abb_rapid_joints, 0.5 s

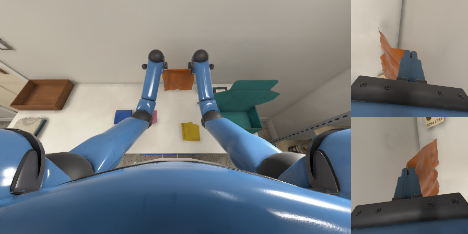R joints -9 38 80 -5 -84 -82, 751 -122 271, 57 1 -82, -82 0 -57, 2. L joints -13 39 78 -7 -83 -79, 750 94 271, 57 0 -82, 82 0 57, 2. Torso joints 756. Base. Head 0 63. Camera 94 0 842, 45 0 -89, 0 -100 0
T_ROB_R: MoveAbsJ [-9.5,38.3,79.7,-4.8,-83.8,-81.7], vmax, fine, tool0;
T_ROB_R: g_MoveTo 2.0;
T_ROB_L: MoveAbsJ [-12.5,39.1,78.3,-6.9,-83.5,-79.0], vmax, fine, tool0;
T_ROB_L: g_MoveTo 1.9;
Set_torso [755.8];
Set_base [0.0,0.0,0.0];
Set_head [0.0,62.9];

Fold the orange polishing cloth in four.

T_ROB_R: MoveAbsJ [-9.0,41.7,73.5,-5.1,-79.7,-81.5], vmax, fine, tool0;
T_ROB_R: g_MoveTo 1.4;
T_ROB_L: MoveAbsJ [-12.0,42.5,72.0,-7.6,-79.2,-78.8], vmax, fine, tool0;
T_ROB_L: g_MoveTo 2.2;
Set_base [0.0,0.1,0.0];
